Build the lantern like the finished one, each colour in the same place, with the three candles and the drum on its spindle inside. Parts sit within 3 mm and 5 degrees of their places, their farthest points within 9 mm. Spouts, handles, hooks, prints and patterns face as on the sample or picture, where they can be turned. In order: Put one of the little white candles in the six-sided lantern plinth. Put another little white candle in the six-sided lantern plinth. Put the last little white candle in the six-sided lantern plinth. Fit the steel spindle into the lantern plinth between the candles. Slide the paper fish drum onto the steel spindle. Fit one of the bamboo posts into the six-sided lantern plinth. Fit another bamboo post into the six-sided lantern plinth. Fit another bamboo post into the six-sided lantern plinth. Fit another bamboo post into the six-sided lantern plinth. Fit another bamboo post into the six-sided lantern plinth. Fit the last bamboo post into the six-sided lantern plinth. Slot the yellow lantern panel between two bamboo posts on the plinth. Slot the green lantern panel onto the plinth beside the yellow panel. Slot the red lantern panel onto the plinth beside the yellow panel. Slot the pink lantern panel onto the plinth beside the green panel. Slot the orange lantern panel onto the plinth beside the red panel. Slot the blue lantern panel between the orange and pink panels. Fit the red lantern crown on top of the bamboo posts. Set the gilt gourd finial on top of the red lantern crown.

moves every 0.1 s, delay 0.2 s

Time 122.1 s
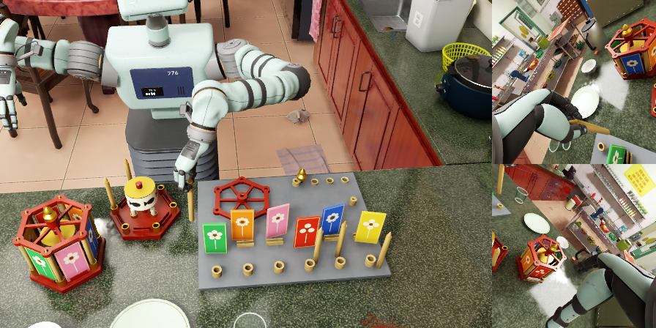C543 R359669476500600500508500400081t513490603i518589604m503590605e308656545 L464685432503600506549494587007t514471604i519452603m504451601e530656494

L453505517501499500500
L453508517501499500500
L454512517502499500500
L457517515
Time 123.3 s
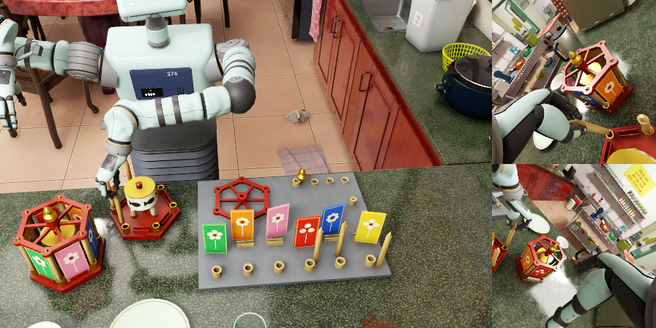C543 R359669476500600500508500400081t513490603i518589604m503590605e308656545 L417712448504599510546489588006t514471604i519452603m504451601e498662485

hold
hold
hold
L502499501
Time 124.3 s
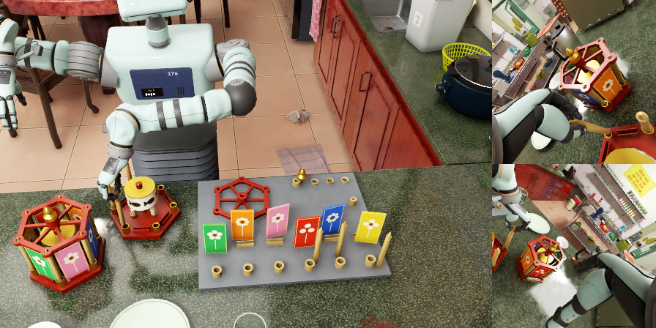C543 R359669476500600500508500400081t513490603i518589604m503590605e308656545 L417712448504599510546489588006t514471604i519452603m504451601e499662485

L500503501
L501502501
L501502501
L501501501
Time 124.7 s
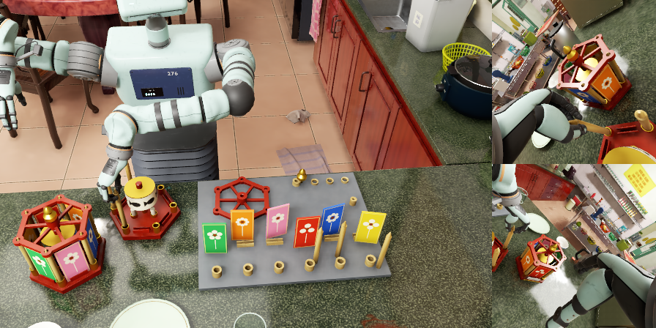C543 R359669476500600500508500400081t513490603i518589604m503590605e308656545 L417714448507599510546488588006t514471604i519452603m504451601e498662485

L501500501
hold
hold
hold
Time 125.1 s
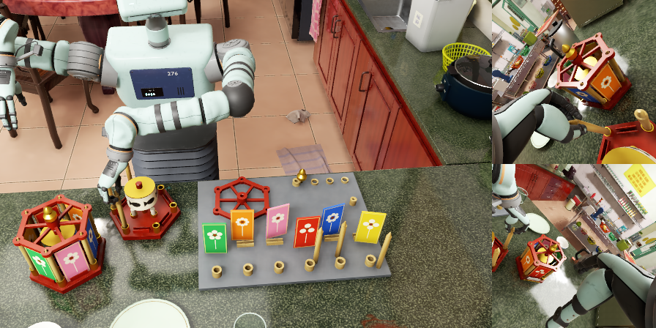C543 R359669476500600500508500400081t513490603i518589604m503590605e308656545 L417715448507599510546488588007t514471604i519452603m504451601e497663484

Lt500495499i500502499m500503499
Lt500499500i500501500m500501500
Lt500501500i500499500m500499500
Lt500501500i500498500m500498500
Lt500502500i500498500m500497500
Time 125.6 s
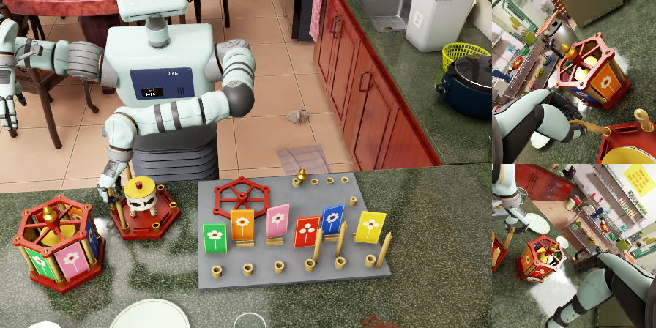C543 R359669476500600500508500400081t513490603i518589604m503590605e308656545 L417715448507599510546488588009t514472605i519451603m504450602e497663484

Lt500503500i500497500m500497500
Lt500511500i500489502m500490502
Lt499515500i500483503m500484503
Li499486502
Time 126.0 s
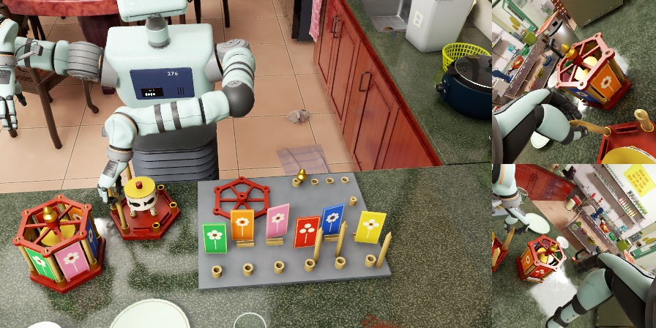C543 R359669476500600500508500400081t513490603i518589604m503590605e308656545 L417715448507599510546488588017t514476605i519447603m504446602e497663484

Lm499493501
hold
Lt500502500
Lm500499501
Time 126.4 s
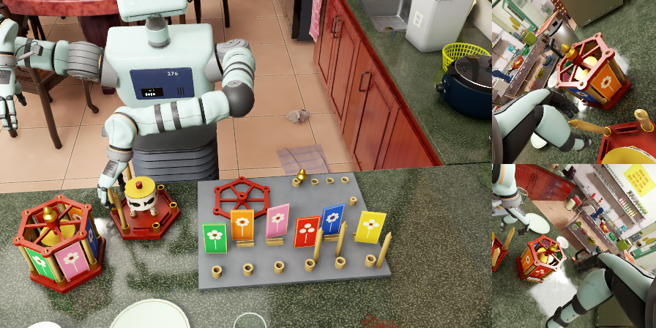C543 R359669476500600500508500400081t513490603i518589604m503590605e308656545 L417715448507599510546488588044t513489605i518433605m503432606e497663484

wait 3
L501494502
L501486502
L501477501
L501468501499500501500
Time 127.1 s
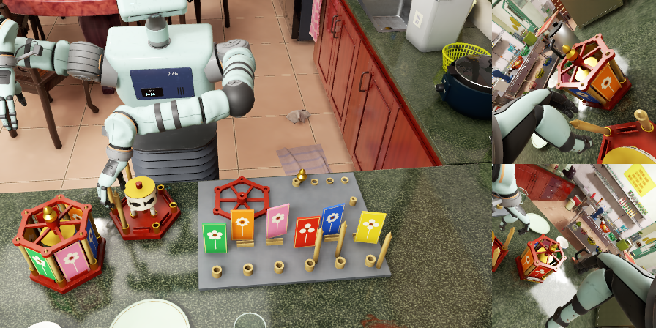C543 R359669476500600500508500400081t513490603i518589604m503590605e308656545 L417712448507599510546488588044t513489605i518433605m503432606e498661485

L503468504498500501500
L506475508497500502500
L510488511496500503500
L511500514495500503500
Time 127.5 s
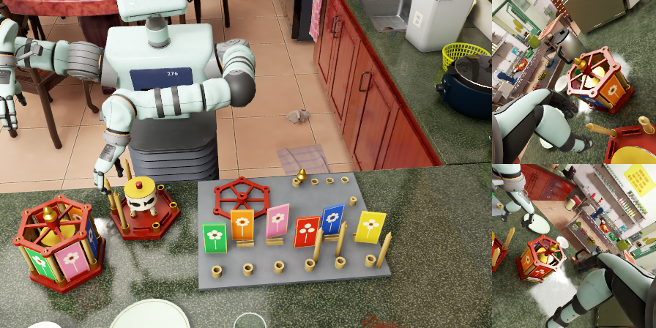C543 R359669476500600500508500400081t513490603i518589604m503590605e308656545 L419700450504600506546493588044t513489605i518433605m503432606e500655487

L510510512496500502500
L506515507497500502500
L503513504498500502500
L501506502
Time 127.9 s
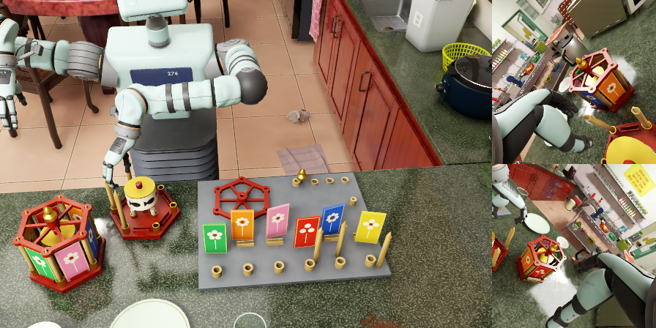C543 R359669476500600500508500400081t513490603i518589604m503590605e308656545 L422705454500600500546500589044t513489605i518433605m503432606e506656487

hold
hold
L501498502
hold
hold
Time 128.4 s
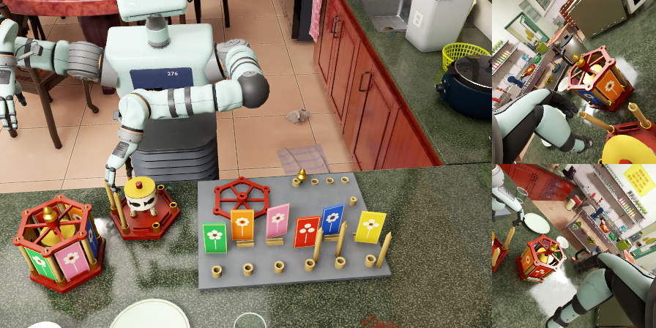C543 R359669476500600500508500400081t513490603i518589604m503590605e308656545 L422706454500600500546500589044t513489605i518433605m503432606e507657487

L501503500
L501507500
L501508501
L501509502
L501511502500500499500
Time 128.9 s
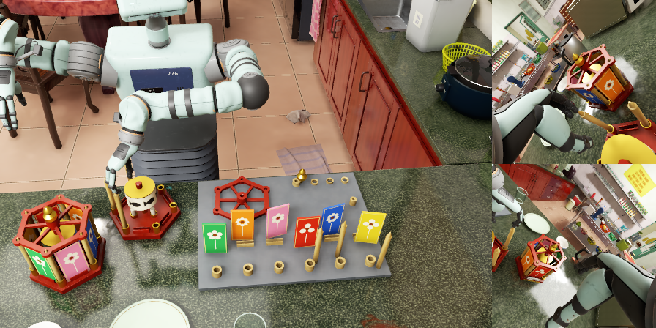C543 R359669476500600500508500400081t513490603i518589604m503590605e308656545 L422708454500600500546500589044t513489605i518433605m503432606e507659486

L502513501500500499500
L502513501i500499501
L501513500i500498501
hold
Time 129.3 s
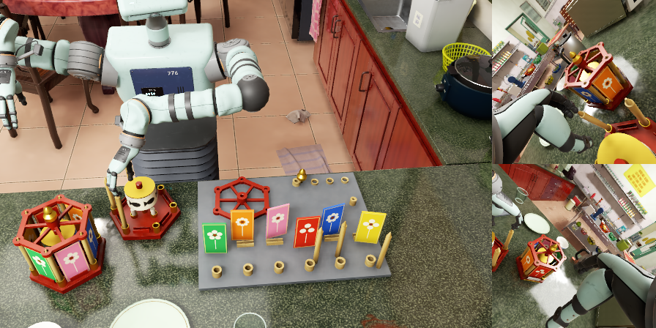C543 R359669476500600500508500400081t513490603i518589604m503590605e308656545 L422711454500600499546501589044t513489605i518433605m503432606e507661486

L502505501
hold
hold
L501500501
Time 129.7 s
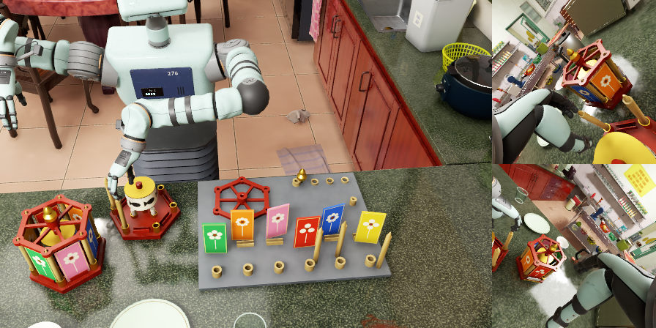C543 R359669476500600500508500400081t513490603i518589604m503590605e308656545 L422713454499600499546502589045t513489605i518432605m503432606e507662485

L501496501500500500500
L502490500
L506485500
L519484498i500501500
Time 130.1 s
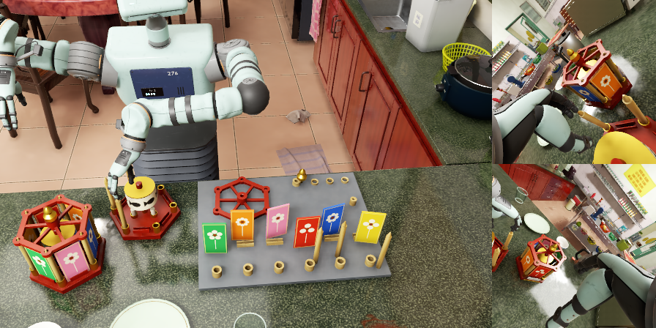C543 R359669476500600500508500400081t513490603i518589604m503590605e308656545 L422713454499600498547502588045t513489605i518431606m503432606e507661486

L533486495
L544490491
L550493489500501500500
L552495489
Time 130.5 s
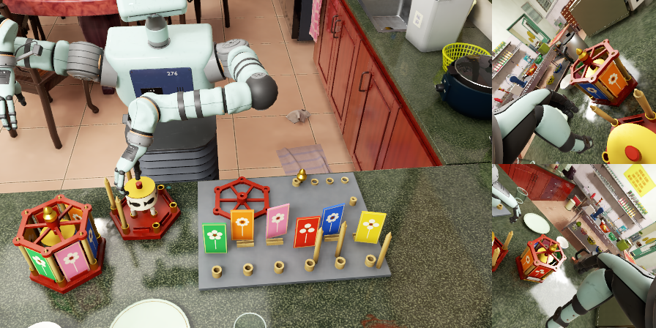C543 R359669476500600500508500400081t513490603i518589604m503590605e308656545 L432707451499600498547502588044t513489605i518432606m503432606e519659489

L552496490500501499500
L551496490
L551497489501501500500
L552499489501501500500
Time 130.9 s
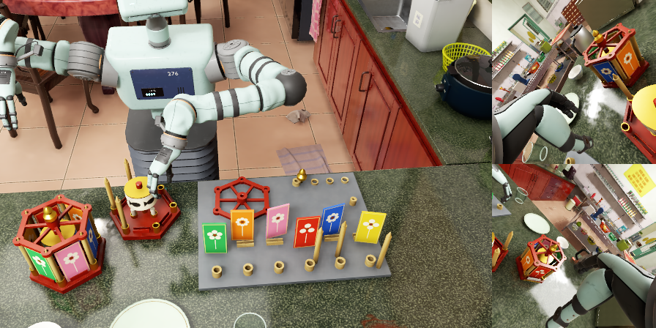C543 R359669476500600500508500400081t513490603i518589604m503590605e308656545 L458705445500600498548502588044t513489605i518432606m503432606e537661497

L552500490
L551499490500501499500
L552499489
L551499490500501500500
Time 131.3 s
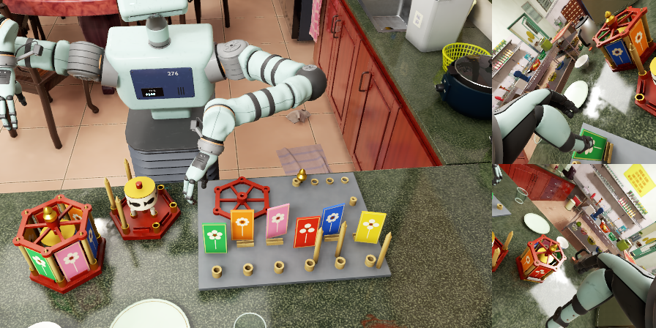C543 R359669476500600500508500400081t513490603i518589604m503590605e308656545 L478705441500600499549501587044t513489605i518432606m503432606e550664507

L551499490500501500500
L551499489500501499500
L551500489500501499500
L550500490500501500500e506503508
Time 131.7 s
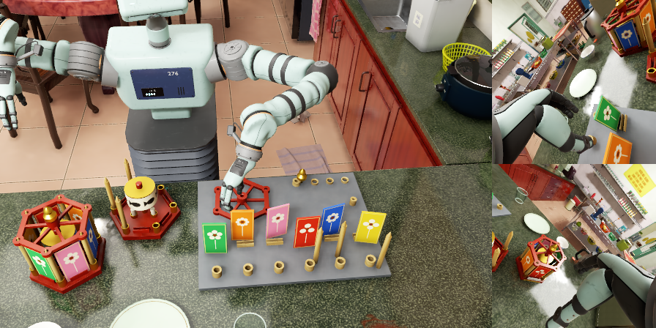C543 R359669476500600500508500400081t513490603i518589604m503590605e308656545 L501705435500600499551501586044t513489605i518432606m503432606e557666515

L551501490500501500500e504503505
L551501490500501499500
L551503490
L550504489500501499500
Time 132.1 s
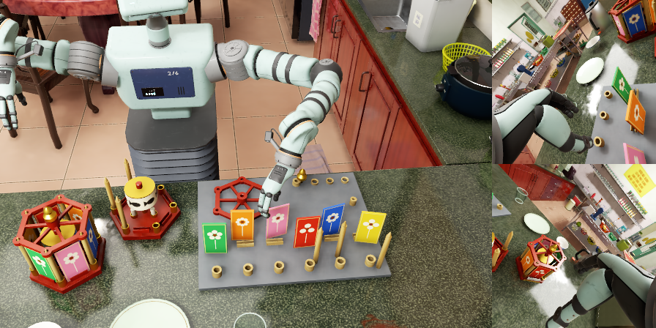C543 R359669476500600500508500400081t513490603i518589604m503590605e308656545 L524706430499600500552501585044t513489605i518432606m503432606e560668518

L547507490
L537510492
L526511495
L513507498
